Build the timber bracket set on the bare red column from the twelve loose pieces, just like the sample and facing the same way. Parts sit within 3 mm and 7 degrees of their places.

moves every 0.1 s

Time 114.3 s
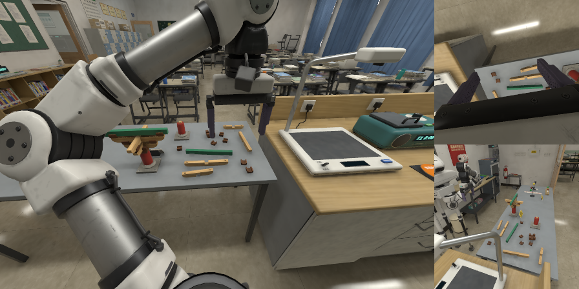C536 R513546325500600500400500490110e439530294

hold
R500498500
R500493500e500493500
R500486500e500485500
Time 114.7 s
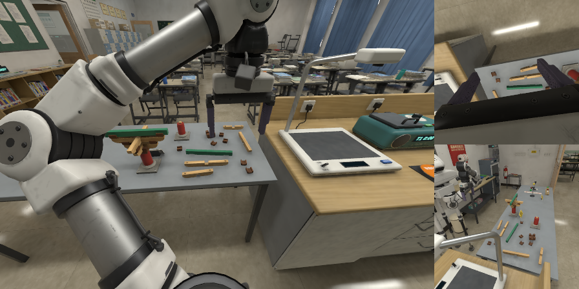C536 R513545325500600500400500491110e439530294

R500479500e500479500
R500474500e501477500
R500474500e502476500
R501475500e501477500
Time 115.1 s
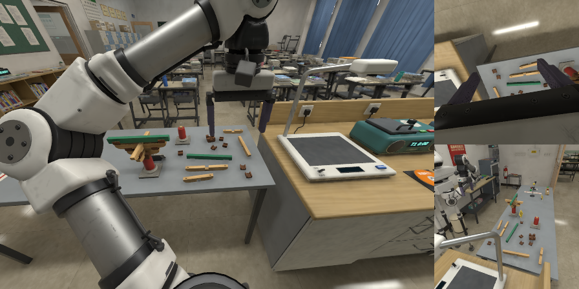C536 R513544325500600500400500491110e440531294

R500478500e500478500
R500478500e500478500
R500479500e499479500
R500478500e500478500
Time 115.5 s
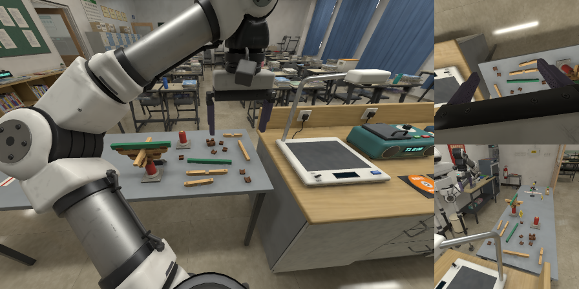C536 R513544325500600500400500491110e440530294

R500479500e499479500
R500479500e500478500
R500479500e500478500
R500479500e500478500
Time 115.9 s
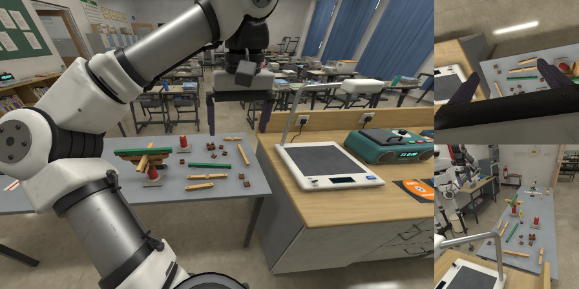C536 R513544325500600500400500491110e440530294

R500484500e498481500
R500491500e498487500
hold
hold
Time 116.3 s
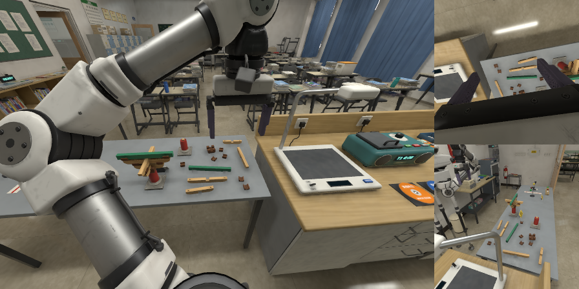C536 R513546325500600500400500491110e439530294

hold
hold
hold
B503502500
B509506500
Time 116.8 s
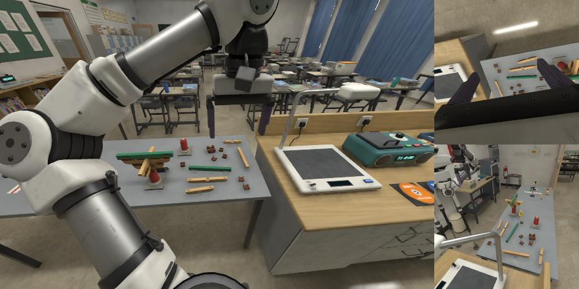C536 R513546325500600500400500491110e439530294

B517510499
B524515499
B531519499
B537522499
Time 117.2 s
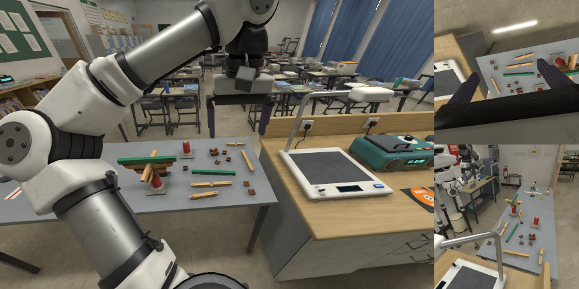C536 R513546325500600500400500491110e440530293

B542525499
B547529498
B552532498
B556535498
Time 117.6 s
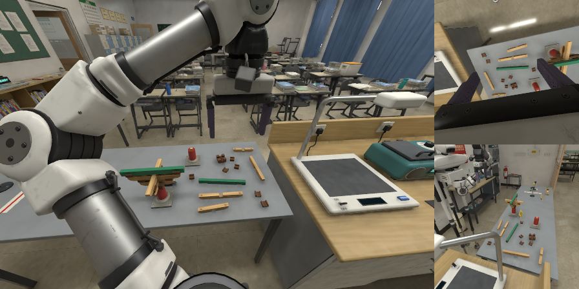C536 R513546325500600500400500491110e441530292

B559536498
B562538498
B563538498
B564539498
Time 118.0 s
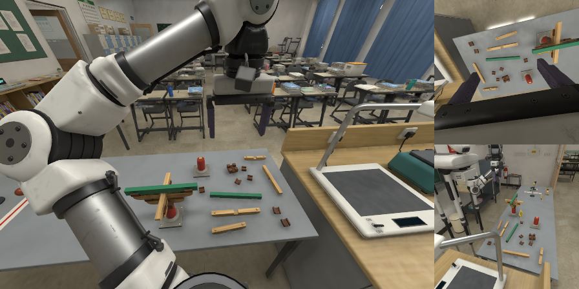C536 R513546325500600500400500491110e439530294

B564539498
B564539498
B562538498
B560537498
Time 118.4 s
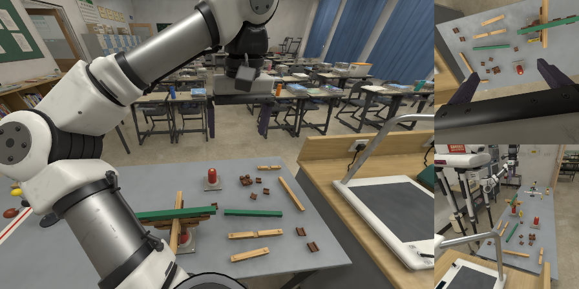C536 R513546325500600500400500491110e441530291

B556535498
B553532498
B548529499
B543526499
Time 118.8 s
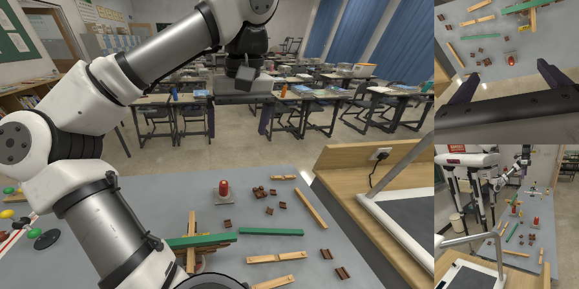C536 R513546325500600500400500491110e439530294

B538523499
B532520499
B525516499
B518511499
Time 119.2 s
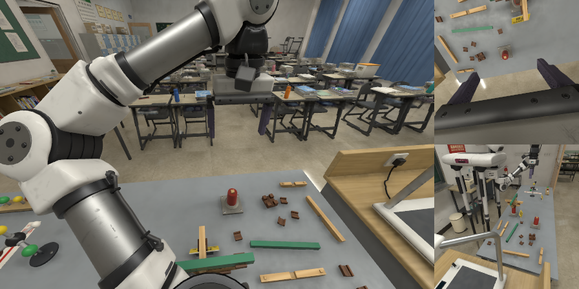C536 R513546325500600500400500491110e440530293

B511506499
hold
hold
hold
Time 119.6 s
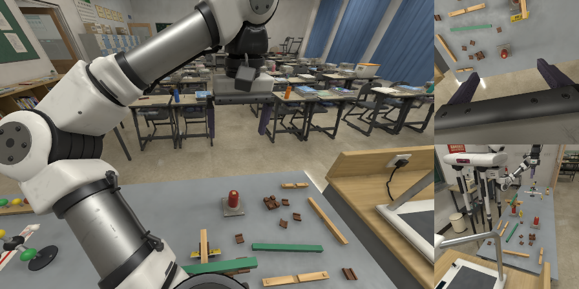C536 R513546325500600500400500491110e439530294

hold
hold
R505509503500496500468
R512518506500491500500
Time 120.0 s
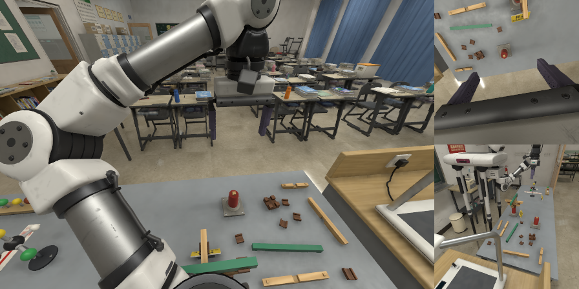C536 R513547325500600500401500489110e439530294

R519529509500486500500
R522536512500482500500e507504512
R524540512500480500500e508511519
R524541512500480499500e509518525
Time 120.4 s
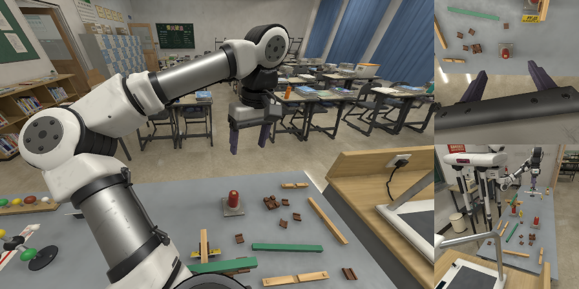C536 R523563330499600499407499462078e442532299

R524541512500481499500e510519525
R524541512500481499500e511515522
R523541512501480500500e512520524
R523541512501480500500e513518522
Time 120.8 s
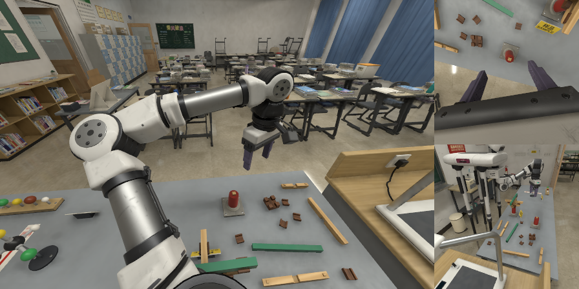C536 R533580335499600500421499438078e447539309

R523542512500481500500
R522541512500481499500e515516519
R522541511500480499500e515524522
R522542511500480499500e516522520
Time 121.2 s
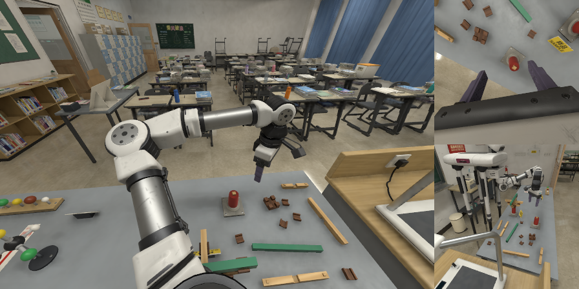C536 R541595338500600499439499421078e453547318

R522542512501480500500e518514516
R522541511501481500500
R522541511501481500500
R522542511500480500500
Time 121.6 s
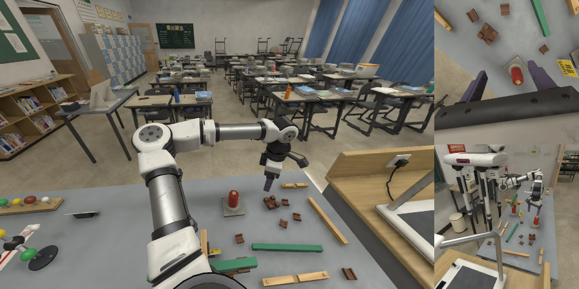C536 R551615343499600500466500406078e461552324

R521542511500480500500
R521542511500481499500
R521543511501481499500
R521543510501480500500
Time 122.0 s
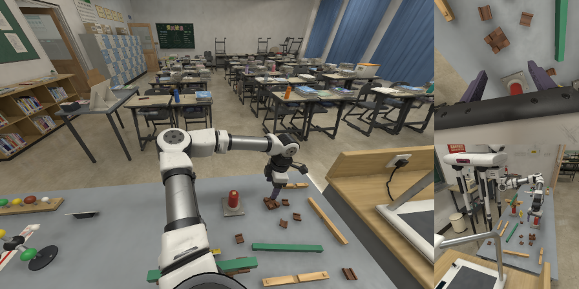C536 R560633348500600500494500400078e471559330

R520542510501480500500
R519541510500482499500
R515536508500484499500
R512531506500487500500
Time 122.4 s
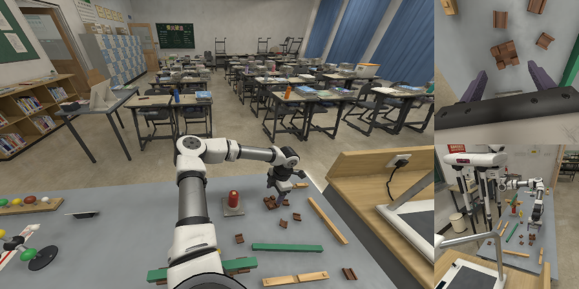C536 R567649351500600499519499402078e480568334

R507523503501491500500
R502516501501494500500
R500508500
hold
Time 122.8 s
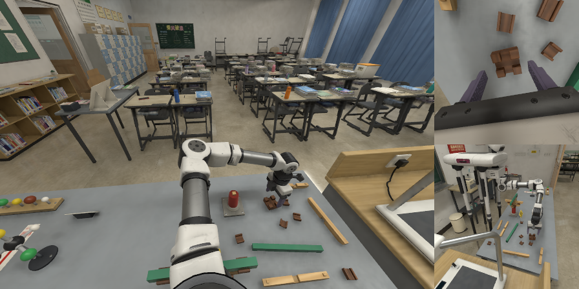C536 R568654352500600500526500403078e483571335

hold
hold
R499509500
R499518500
R499521499
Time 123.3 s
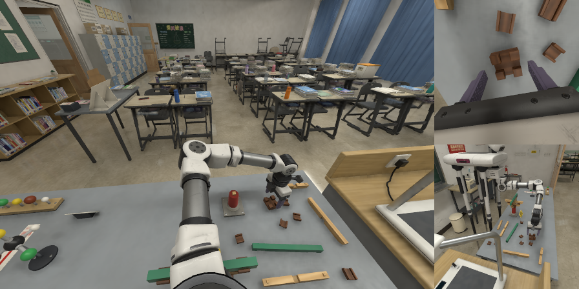C536 R568658352500600500526500403078e483573335

R500517500
R500515500
R500514500
R500512500
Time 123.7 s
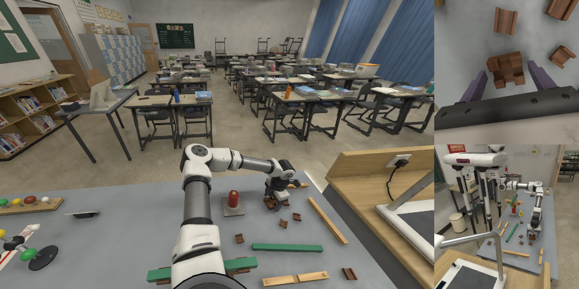C536 R568665352500600500526500403078e484577335

R500510500
hold
hold
R500500500
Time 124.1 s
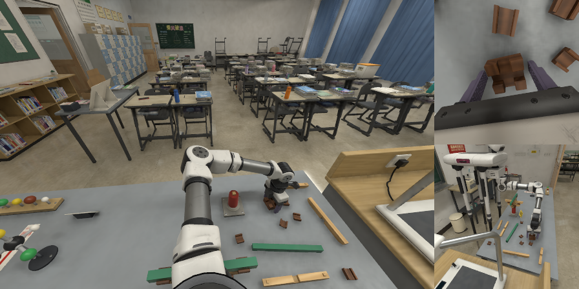C536 R568667351500600500526500403078e484578335

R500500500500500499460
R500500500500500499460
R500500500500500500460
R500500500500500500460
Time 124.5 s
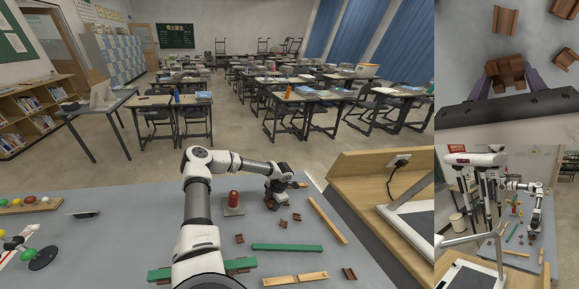C536 R568667351500600500526500403056e484578335

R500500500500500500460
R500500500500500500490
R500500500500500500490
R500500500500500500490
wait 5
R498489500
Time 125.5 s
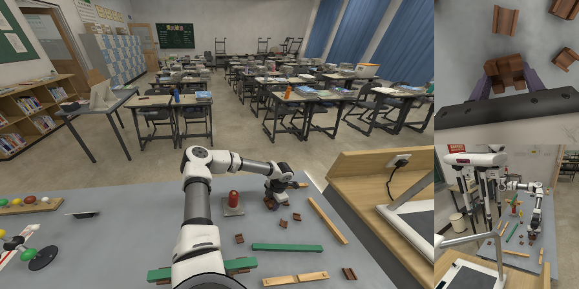C536 R568667351500600500526500403056e483578335

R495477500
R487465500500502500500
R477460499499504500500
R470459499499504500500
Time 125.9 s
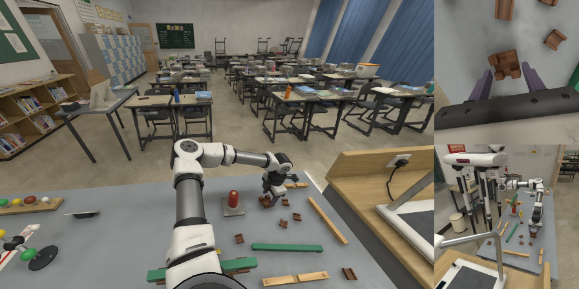C536 R561653351501600500523500403057e477571333

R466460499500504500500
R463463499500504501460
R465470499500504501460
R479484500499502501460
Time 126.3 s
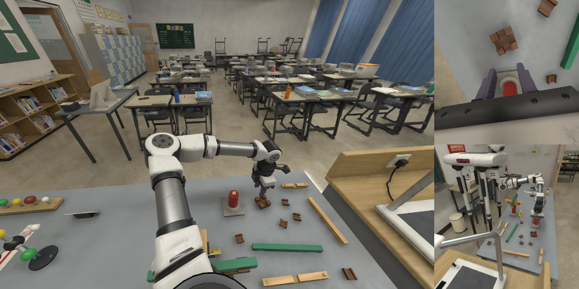C536 R547639351500600501517500402032e463561327

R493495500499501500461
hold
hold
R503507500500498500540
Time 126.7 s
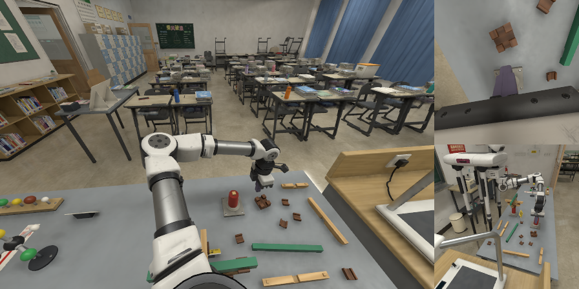C536 R547638351500600500517500401000e461561326

R508516501500495500540
R514524502500492500540
R518527502500491500540
R518524501500491500540
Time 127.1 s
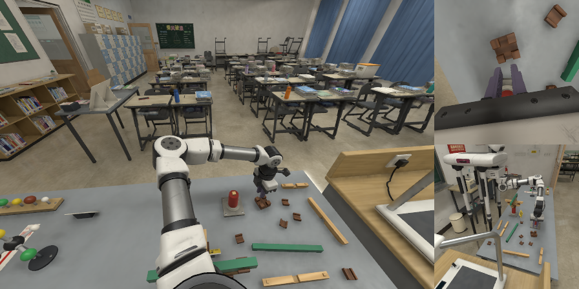C536 R553648352500600500528500404025e466565329

R517520501500493500540
R512514502501495500540
R508509501501496500532
R504504500
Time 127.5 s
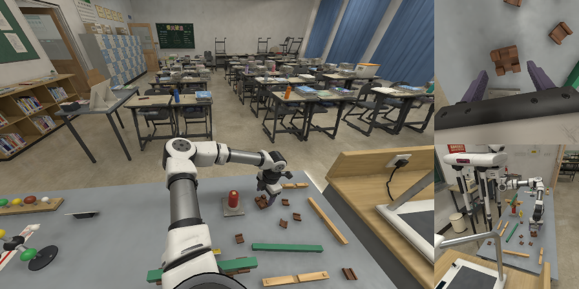C536 R557653352500600500535500406078e472569332

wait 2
R500500500
R500502500
R500511501
R500520501
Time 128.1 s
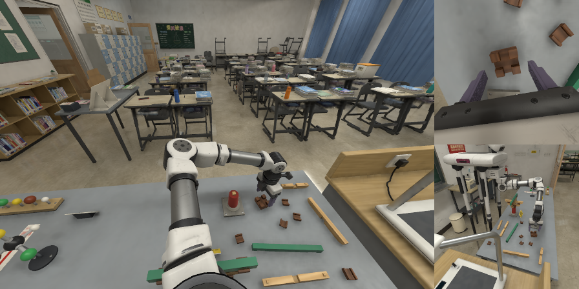C536 R557655352500600500535500406078e473570332

R500522501
R500519500
R500515500
R500513500
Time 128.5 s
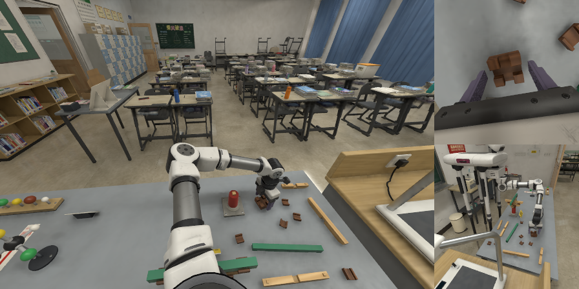C536 R557663352500600500535500406078e474574333

R500512500
R500510500
hold
R500502500
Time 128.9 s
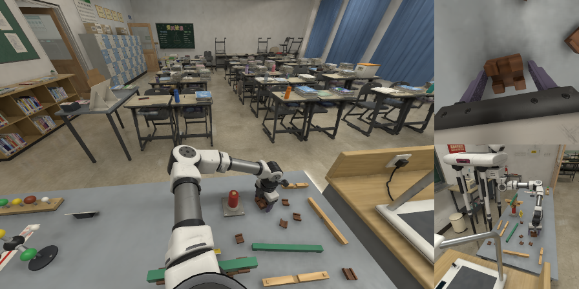C536 R557667352500600500535500406078e474576333

hold
R500500500499500500460
R500500500499500500460
R500500500500500500460
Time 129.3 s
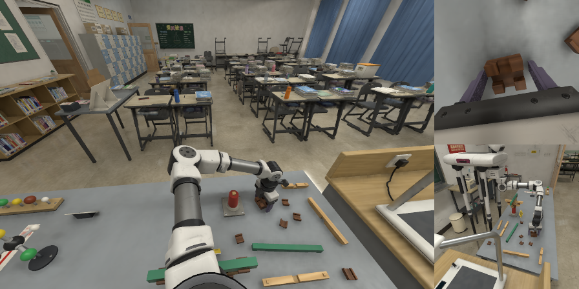C536 R557667352500600500535499406078e474577333

hold
hold
R500500500500500500460
R500500500500500500460
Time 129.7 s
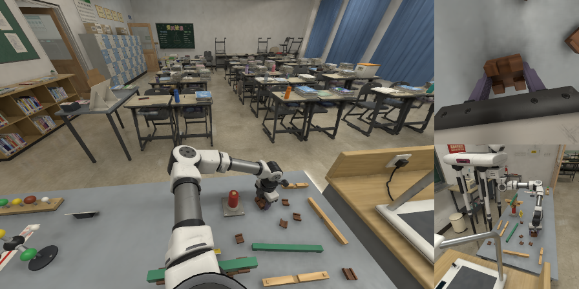C536 R557667352500600500535500406056e474577333

R500500500500500500490
R500500500500500500490
R500500500500500500490
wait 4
R499487500
R498474500500501500500
R494458500500504500500
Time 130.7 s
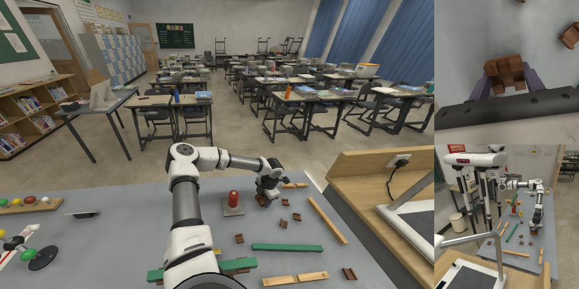C536 R557660352500600500534500406056e473574333

R489451499500506501500
R480449499500507501500
R471453498499508500500
R463458498499508500500
